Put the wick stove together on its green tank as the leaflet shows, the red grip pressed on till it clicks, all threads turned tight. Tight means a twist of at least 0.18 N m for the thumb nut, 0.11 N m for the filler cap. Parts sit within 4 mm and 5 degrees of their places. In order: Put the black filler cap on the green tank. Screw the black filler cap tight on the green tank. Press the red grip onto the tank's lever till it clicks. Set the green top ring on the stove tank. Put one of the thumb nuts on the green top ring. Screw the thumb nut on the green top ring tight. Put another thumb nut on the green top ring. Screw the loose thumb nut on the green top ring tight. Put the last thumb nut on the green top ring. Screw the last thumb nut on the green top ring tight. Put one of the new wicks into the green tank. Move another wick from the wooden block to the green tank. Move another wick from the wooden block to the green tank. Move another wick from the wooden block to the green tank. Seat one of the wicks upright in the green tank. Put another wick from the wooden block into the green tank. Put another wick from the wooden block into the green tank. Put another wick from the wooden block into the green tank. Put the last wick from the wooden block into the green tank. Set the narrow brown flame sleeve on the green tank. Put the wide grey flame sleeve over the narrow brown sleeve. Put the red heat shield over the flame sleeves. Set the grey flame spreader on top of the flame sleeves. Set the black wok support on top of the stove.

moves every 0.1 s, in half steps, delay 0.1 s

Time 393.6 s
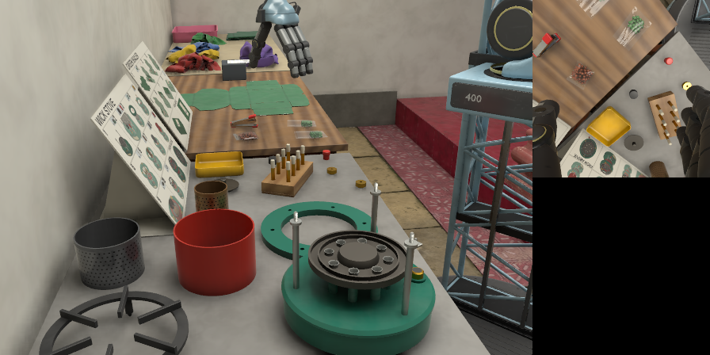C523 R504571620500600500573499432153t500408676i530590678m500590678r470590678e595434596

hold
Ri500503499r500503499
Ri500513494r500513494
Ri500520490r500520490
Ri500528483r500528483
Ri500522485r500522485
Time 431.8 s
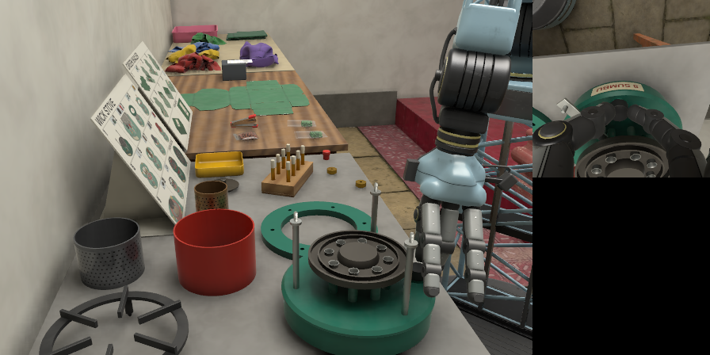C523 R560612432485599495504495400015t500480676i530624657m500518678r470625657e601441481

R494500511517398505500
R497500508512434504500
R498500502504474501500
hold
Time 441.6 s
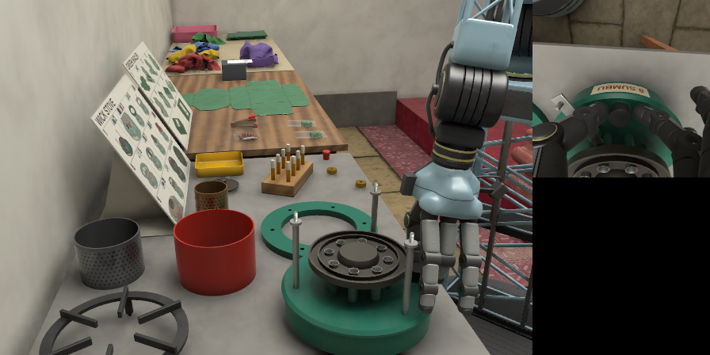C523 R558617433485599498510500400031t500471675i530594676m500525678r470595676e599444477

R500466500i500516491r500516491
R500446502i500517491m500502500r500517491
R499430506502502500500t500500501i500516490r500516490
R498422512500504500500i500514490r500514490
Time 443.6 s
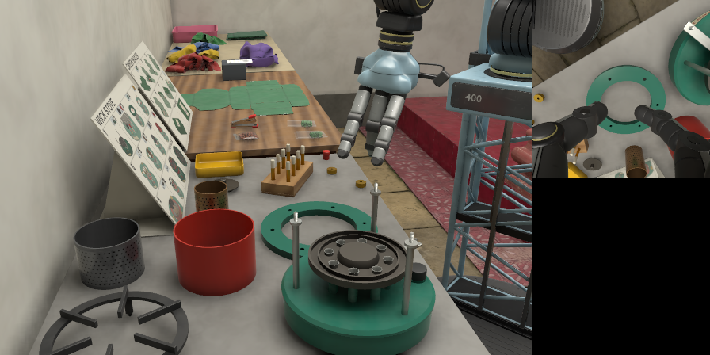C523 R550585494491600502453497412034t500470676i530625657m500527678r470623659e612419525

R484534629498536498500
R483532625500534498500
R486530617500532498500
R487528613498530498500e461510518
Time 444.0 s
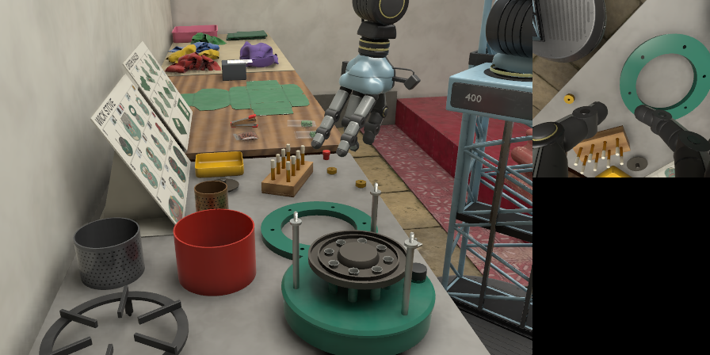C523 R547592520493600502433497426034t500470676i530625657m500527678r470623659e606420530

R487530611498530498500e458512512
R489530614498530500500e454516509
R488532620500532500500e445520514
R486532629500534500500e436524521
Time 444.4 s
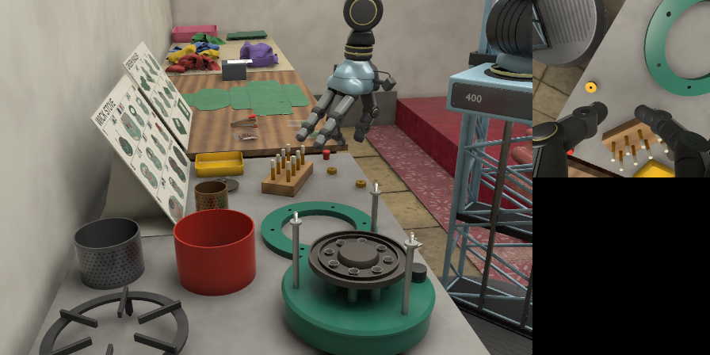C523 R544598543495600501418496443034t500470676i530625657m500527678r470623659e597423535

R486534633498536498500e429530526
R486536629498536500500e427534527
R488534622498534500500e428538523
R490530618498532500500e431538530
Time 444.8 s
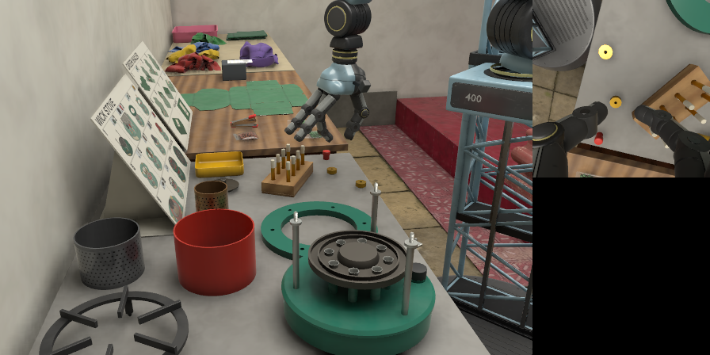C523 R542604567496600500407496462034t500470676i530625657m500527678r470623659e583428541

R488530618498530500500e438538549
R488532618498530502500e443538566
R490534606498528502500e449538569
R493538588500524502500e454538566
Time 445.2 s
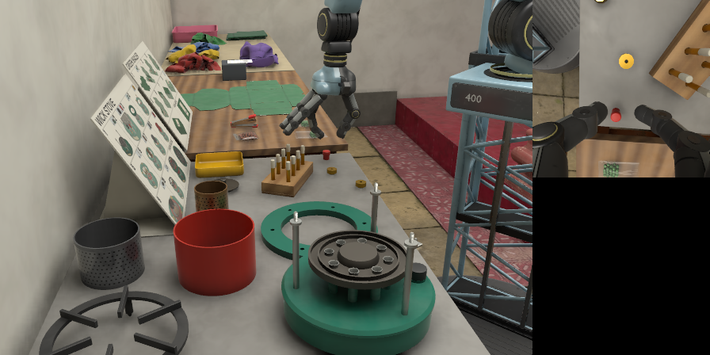C523 R539612594496600499401496487034t500470676i530625657m500527678r470623659e570437550

R496542556500516500500e463534557
R498542528500508500500e473528546
R499530506
hold
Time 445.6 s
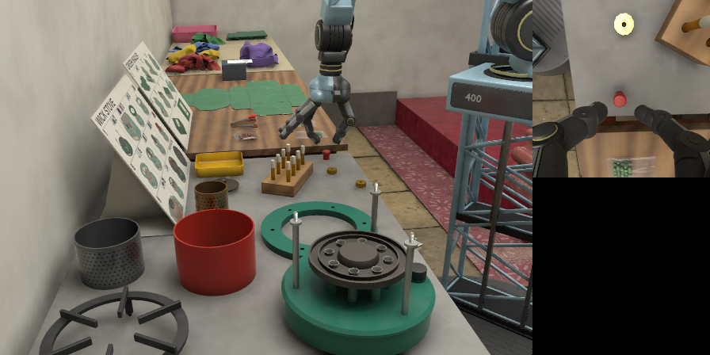C523 R538620604496600498400496497034t500470676i530625657m500527678r470623659e561444562

hold
hold
R500514500502500500500
R500528500504500501500
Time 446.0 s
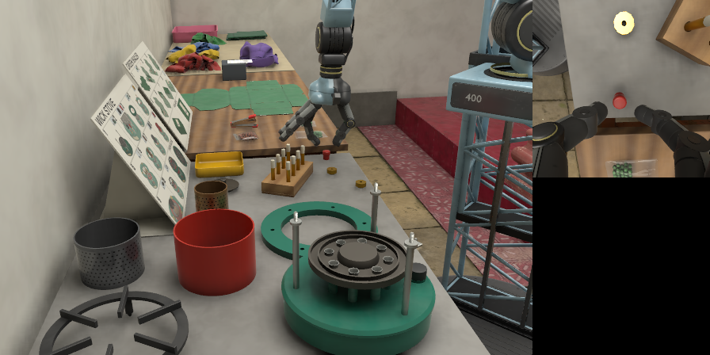C523 R538621604496600499400496497034t500470676i530625657m500527678r470623659e560445564

R500534500
R500528500t500502500m500499500r500502498
R500524500500500502500t500506500m500495500
R500520500t500509500m500492500
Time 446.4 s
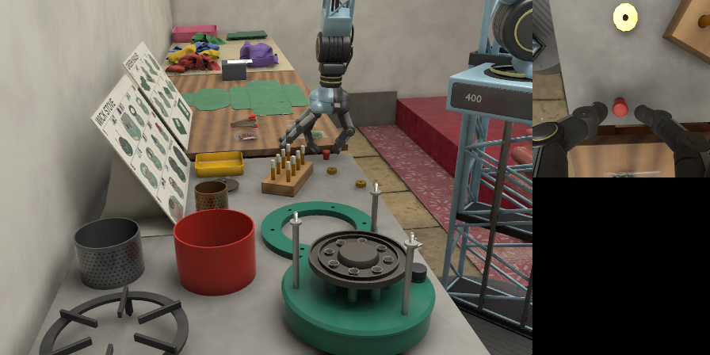C523 R538627604496600500400496497033t500471676i530625657m500527678r470622659e558448568

Rt500511500m500489500
R500502500t500504499i500499501m500495499r500502498
Rt500511496i500495505m500485494r500499500
Rt500518492i500493506m500473487r500497503
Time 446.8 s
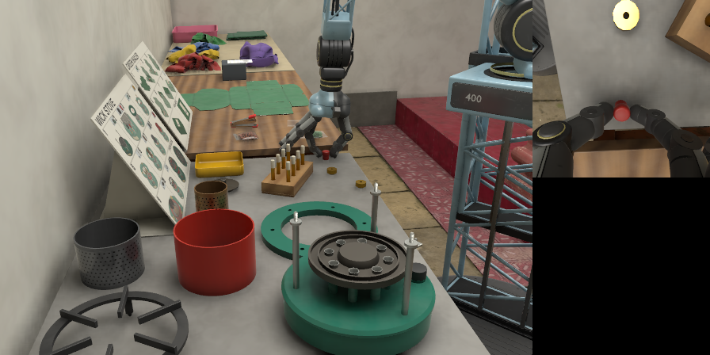C523 R538630604495600500400495497018t500479676i530624657m500520678r470621660e557450572

Rt500523490i500493506m500466483r500494505
Rt500522490i500492506r500494505
R500496500t500522490i500492506r500493505
R500480500i500492506r500494504
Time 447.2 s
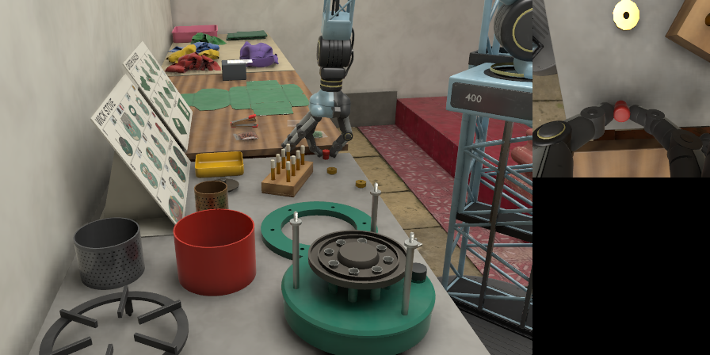C523 R538630604495600500400495497015t500480675i530617664m500518677r470615665e557450573

R499462496500502500500i500492505r500495503
R500442484500504500500i500492505r500494503
R502434472500506500500r500494504
R505436454500510500500i500494503r500493504e536458408
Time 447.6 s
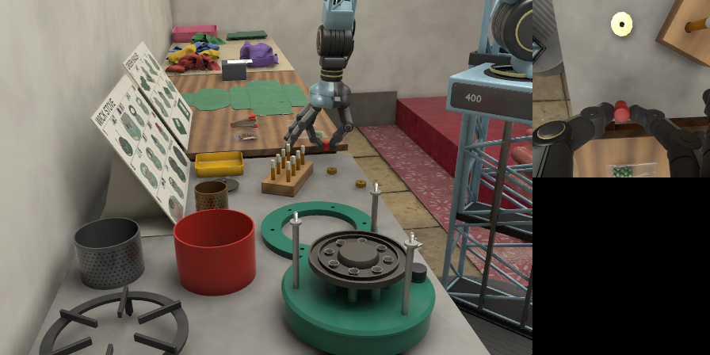C523 R538621603495600500400495498015t500480675i530606671m500518677r470606671e561445565

R507444438500516498500e535464404
R508456420500518498500i500496502r500497501e541466417
R510466410500520498500i500495502r500498501e549464441
R513478401500524498500r500497501e551468457
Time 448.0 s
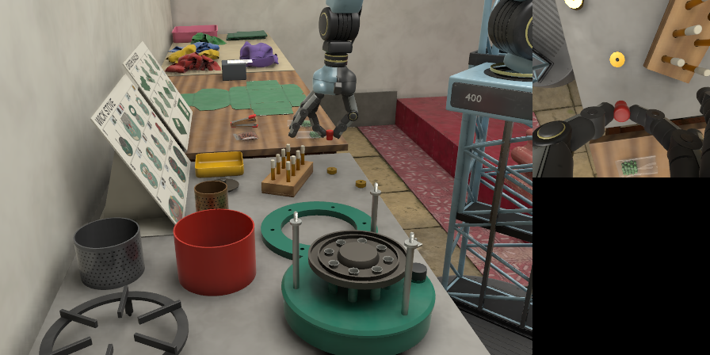C523 R539610589495600501401495509015t500480675i530600674m500518677r470600674e569436548

R511484390498526500500e548472461
R512490384498526500500i500497501r500497501e543478458
R514492383500526500500r500497501e539482455
R513492385500526498500e536484453
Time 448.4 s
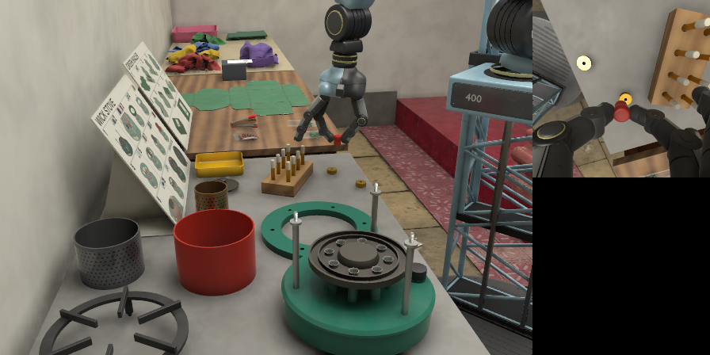C523 R542607567495600502404495527015t500480675i530595676m500518677r470597675e579430539

R513492387498526500500e534488453
R513492389498526500500e532490452
R515492391498524500500e534492453
R515492389498524500500e533494454
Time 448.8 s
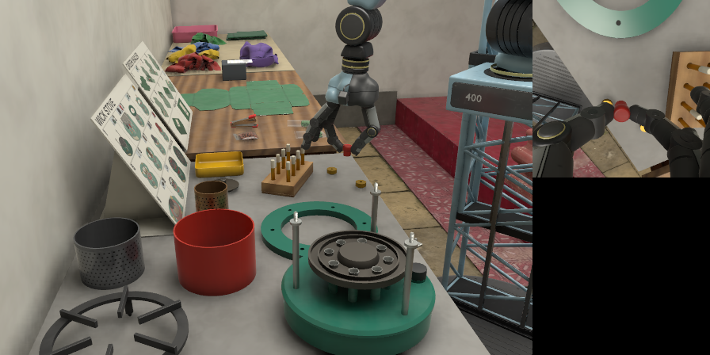C523 R545605544496600503411495545015t500480675i530594676m500518677r470595676e587428529

R515494389498526500500e531496454
R515494389498526500500e531498458
R515492391498526500500e530498462
R517492389498526500500e528498464
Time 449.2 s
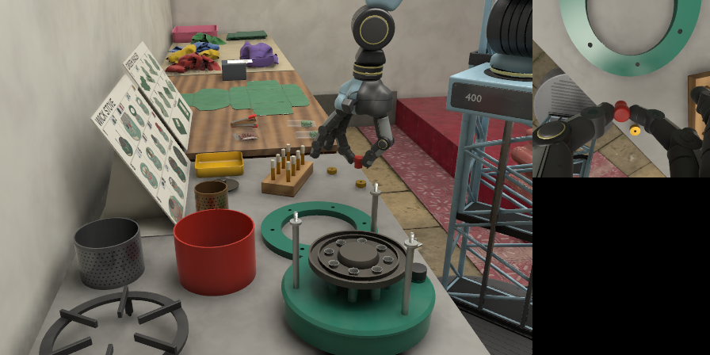C523 R548604521496600504420495560015t500480675i530594676m500518677r470595676e594427518

R517492387498526500500e524500465
R517494385498526500500e521502469
R520492384498526500500e516504472
R520490382498528500500e512504474
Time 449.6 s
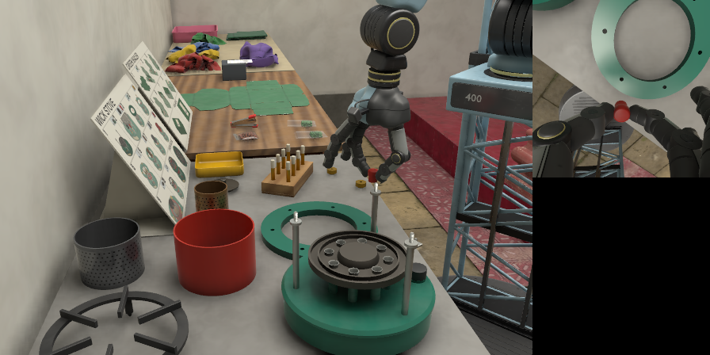C523 R551602497497600504432495574015t500480675i530594676m500518677r470595676e599427510

R520492380498530500500e513508466
R521494378498530498500e519514452
R521492374498530498500e525516443
R522490372498530500500e529518440
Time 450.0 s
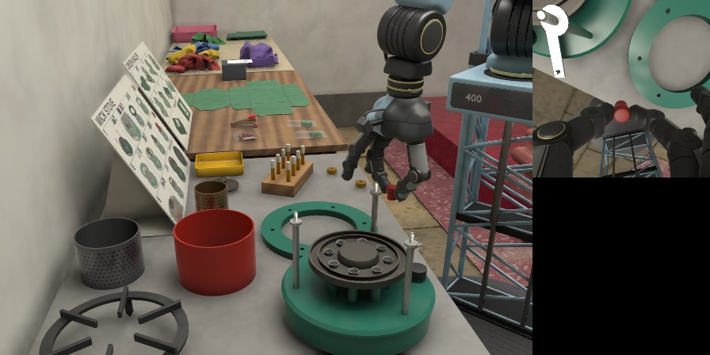C523 R556601473498600505449495586015t500480675i530594676m500518677r470595676e603429501

R519500390498526500500
R516512411498520500500
R508524447498512500500
R504534476
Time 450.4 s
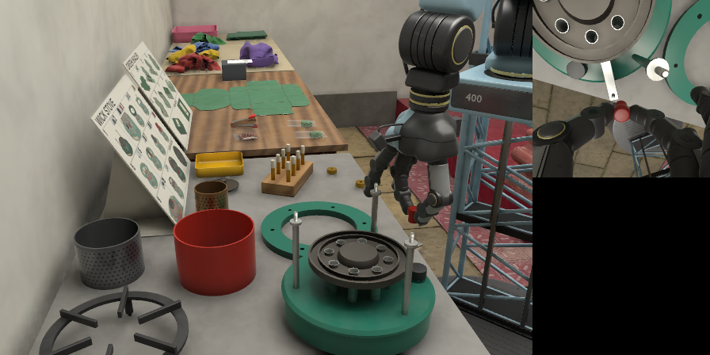C523 R559601453499600505464495593015t500480675i530594676m500518677r470595676e608433489

R501528496498502500500
hold
hold
hold
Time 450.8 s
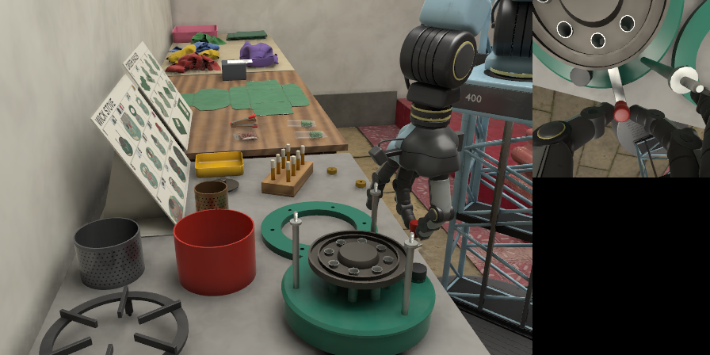C523 R560606450499600504466495594015t500480675i530594676m500518677r470595676e606437484

hold
R502504502
R504508503500498502500
R504510503
R504510503
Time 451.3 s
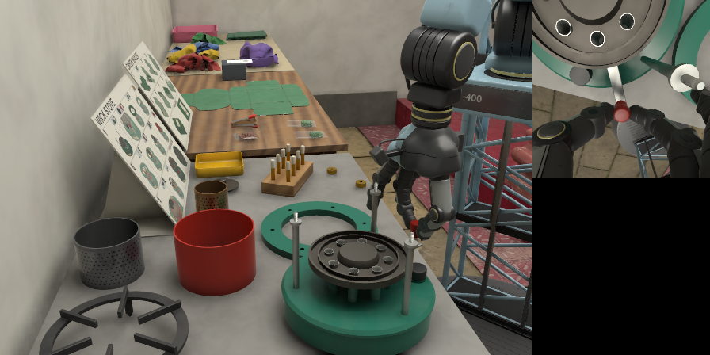C523 R560607450499600504466496594015t500480675i530594676m500518677r470595676e606437484

R502510502
R500512500
R500512500
R500512500
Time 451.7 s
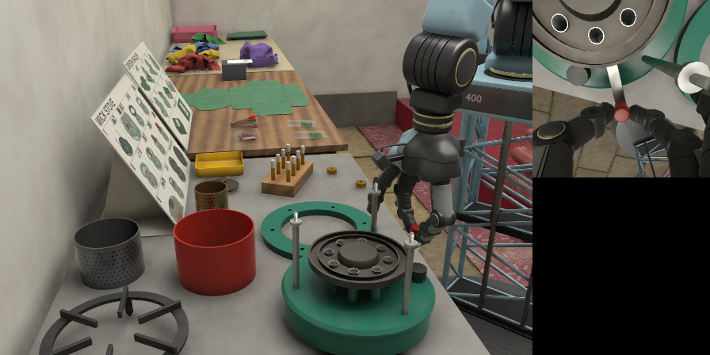C523 R560609450498600504466495594015t500480675i530594676m500518677r470595676e605438483

R500510500
R500510500
R500514500
R500516502
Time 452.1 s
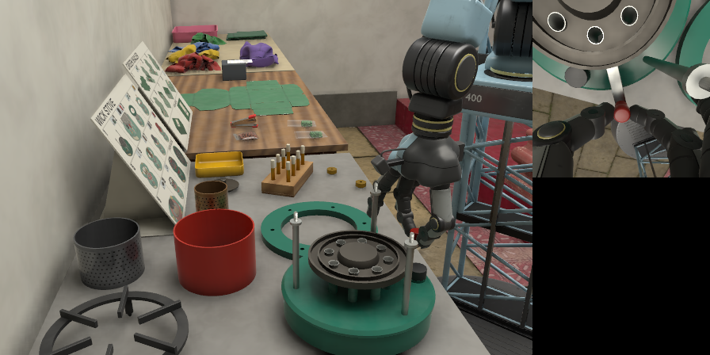C523 R560610450498600504466495594015t500481675i530594676m500518677r470595676e605439482

R500516502
R500500500
hold
hold
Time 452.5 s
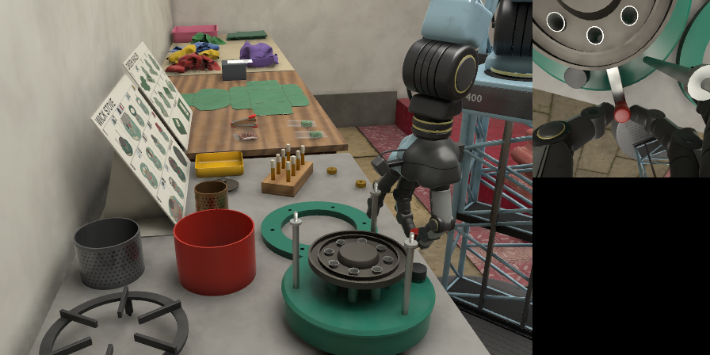C523 R560611450498600504466495594015t500481675i530594676m500518677r470595676e605439482

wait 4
R502500500
R502496500
R500494500
R500492500
hold
R500500500
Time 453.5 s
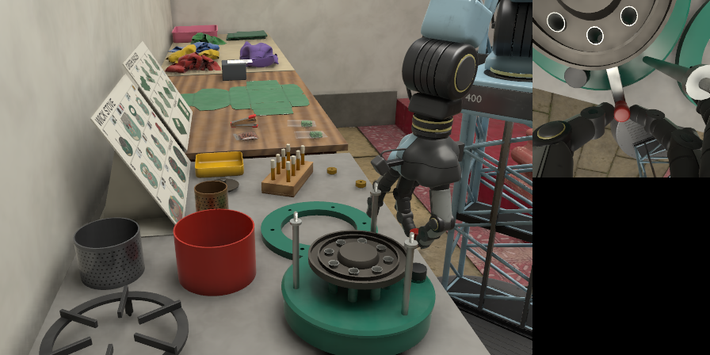C523 R560610450498600504466495594015t500480675i530594676m500518677r470595676e605439482

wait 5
R502498500t500514495m500479492
Rt500502499m500496499
Rt500499500m500501500
R500498500
Rt500499500
Rm500500499
Rt500496499m500503499
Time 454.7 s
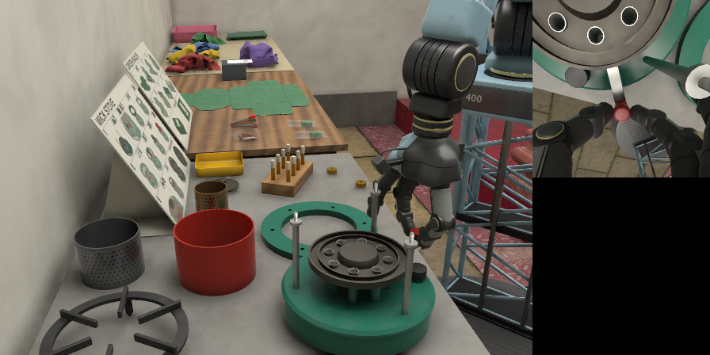C523 R560610450498600504466495594020t500478676i530594676m500521678r470595676e605439482

Rt500493500i500513493m500505500r500513493
Rt500494500i500520489m500505501r500517491
R500494502m500503501r500517490
R500482502i500514490r500515489
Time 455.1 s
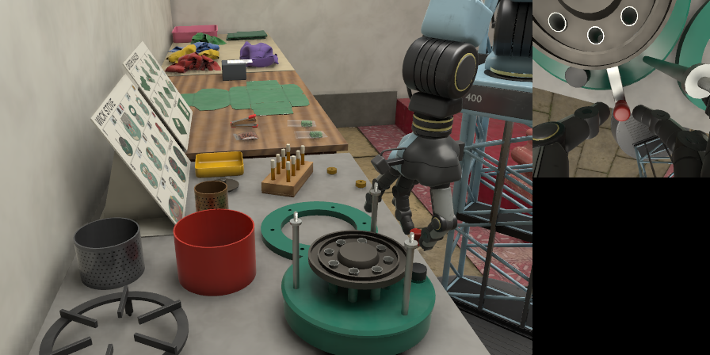C523 R560610450498600504466495594030t500473675i530609669m500525678r470608669e605439482

R502466500i500512491r500513490
R502446500
R500430500i500506495r500506496
R498416500i500503498r500503498
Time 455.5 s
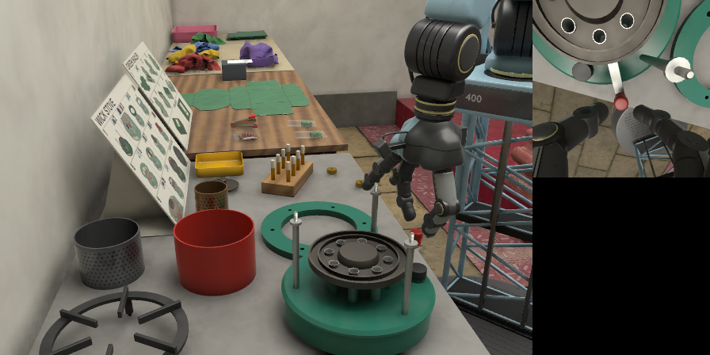C523 R560602450498600504466496594031t500472676i530622659m500526678r470622659e608435486

R500418500
R500432500502500500500
R500456500
R500480500
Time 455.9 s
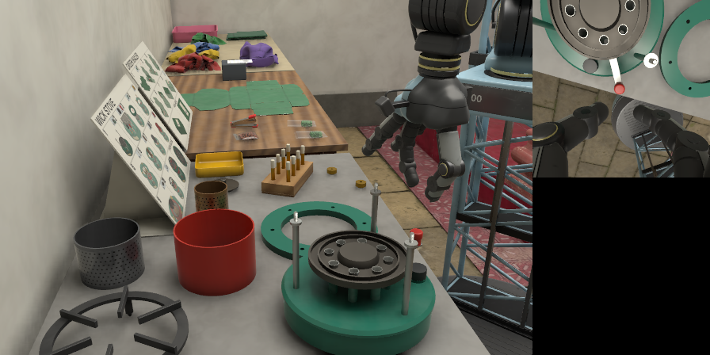C523 R560586450497600504466495594031t500472676i530625657m500526678r470625657e616428496

hold
hold
hold
Rt500498501i500499501m500502501
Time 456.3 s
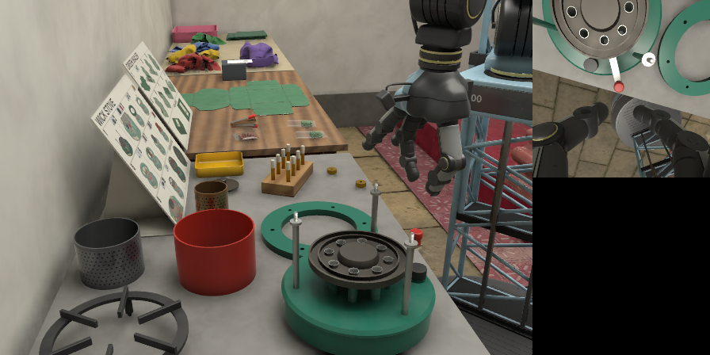C523 R560585450498600505466495594031t500472676i530625657m500526678r470625657e617427498

Rt500486505i500493506m500515504r500493506
Rt500463507i500482513m500534505r500481514
Rt500448502i500474517m500554501r500477516
Rt500452497i500476514m500550496r500474515
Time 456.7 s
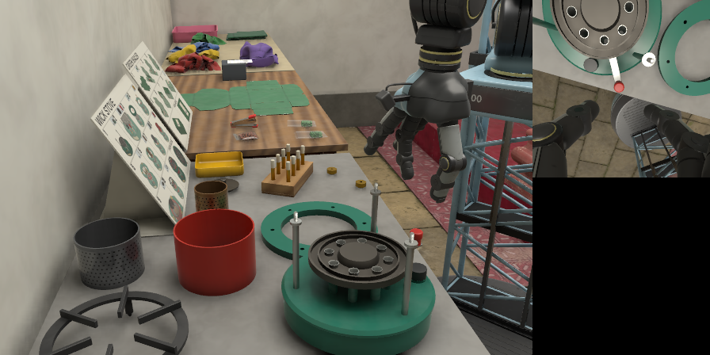C523 R560585450498600505466495594075t500451682i530613666m500549683r470613667e617427498

Ri500482509r500482509
Rt500482495
Rt500489496
Rt500494497
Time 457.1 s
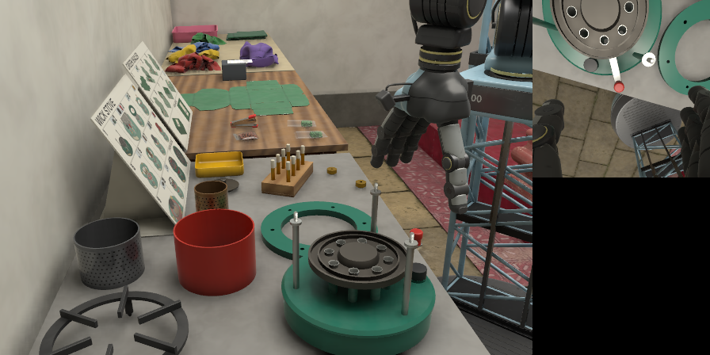C523 R560585450498600505466495594153t500412678i530591678m500590679r470592678e617427498

R498502502500498500500t500500499i500497500m500498500r500496500
R495506507500496500500t500505499i500493500m500494500r500493500
R492512515500492500500t500508500i500491500m500491500r500491500
R487516522498490500500t500510500i500490500m500490500r500490500
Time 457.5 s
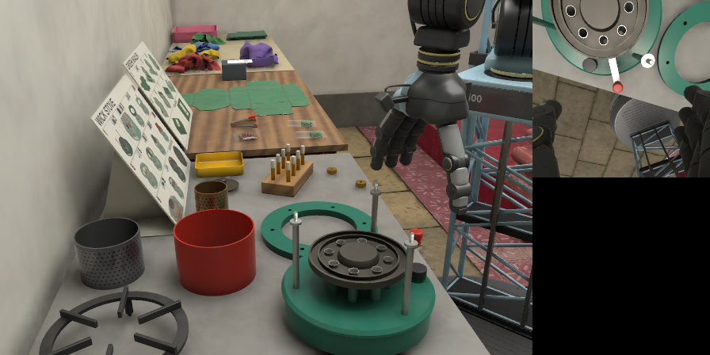C523 R560586451498600505464495593150t500412676i530585678m500585679r470585679e617427498

R484520528498488500500t500510500i500490500m500490500r500490500
R480526535498484498500t500509499i500490499m500490499r500490499
R478532539498480500500t500507499i500490499m500490499r500490499
R473536546498478500500t500506500i500490500m500490500r500490500
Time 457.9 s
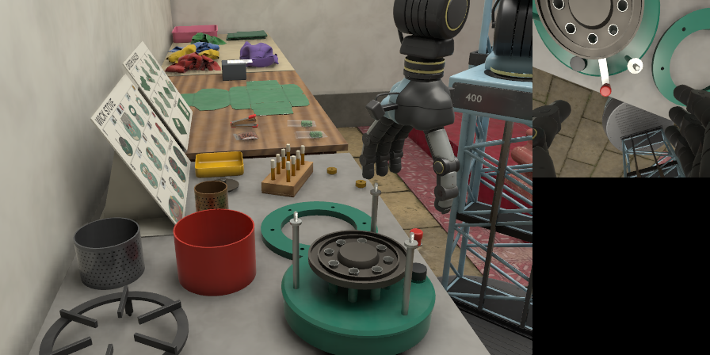C523 R556591457498600503454496589125t500424676i530572678m500572678r470572678e612428498

R470538548498476500500t500506500i500489500m500490500r500490500
R468538550498476498500t500508500i500489500m500489500r500489500
R470540548498476498500t500509500i500488500m500489500r500488500
R472544548500478500500t500509500i500489500m500489500r500488500
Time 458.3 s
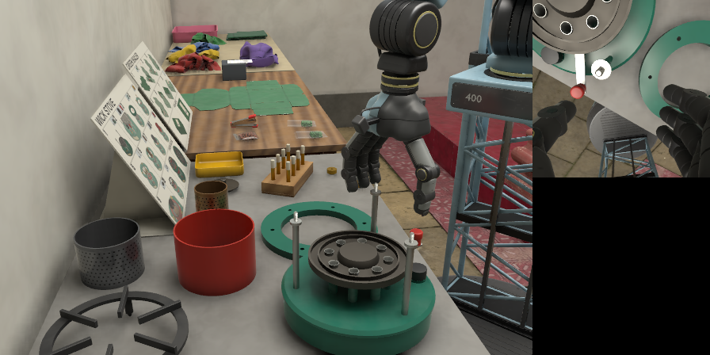C523 R550598467499600502440498580106t500431676i530559678m500559678r470559678e603430500

R475544545500478500500t500509500i500488500m500489500r500488500
R478544539498482500500t500510500i500489500m500488500r500489500
R478544535498484500500t500510500i500488500m500488500r500489500
R482546528498486500500t500510500i500495500m500495500r500495500
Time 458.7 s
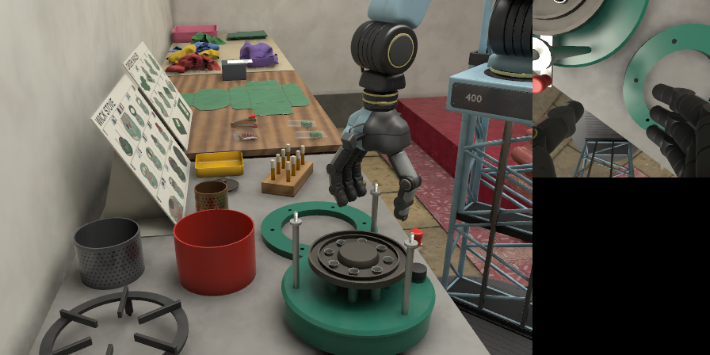C523 R545608476499600501429499570082t500441676i530545678m500546678r470545678e592434501

R487546522500488500500t500510500i500495500m500495500r500495500
R489546519500492500500t500510500
R492544513500494500500t500511500
R495542507t500504500i500497500m500497500r500497500
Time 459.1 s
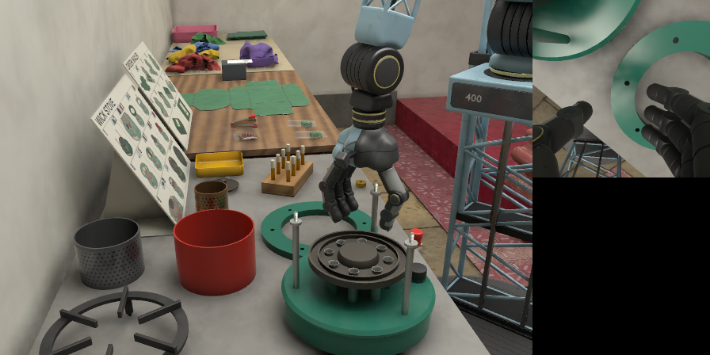C523 R542617480500600500423500564065t500452676i530539678m500540678r470540678e582439501

R500534502i500499500m500499500r500499500
R500526500t500502500
R500516500t500505499i500498500m500498500r500498500
R500508500t500513498i500494499m500494499r500494499
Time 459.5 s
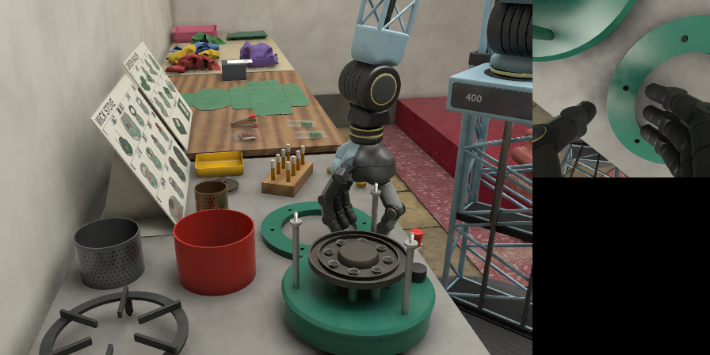C523 R542624481500600501423500564060t500456676i530538678m500538678r470538678e576444498

R500502500t500502500i500501500m500501500r500501500
Rt500499500m500502500r500502500
hold
hold
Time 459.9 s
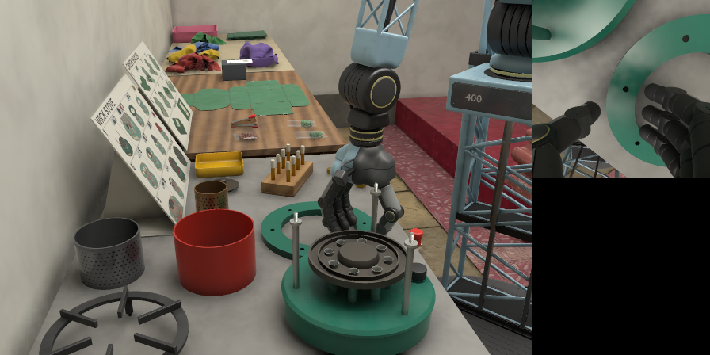C523 R542625481500600500423500564054t500461676i530538678m500538678r470537678e575445498

R500504502
R500510502
R500512502
R502512500
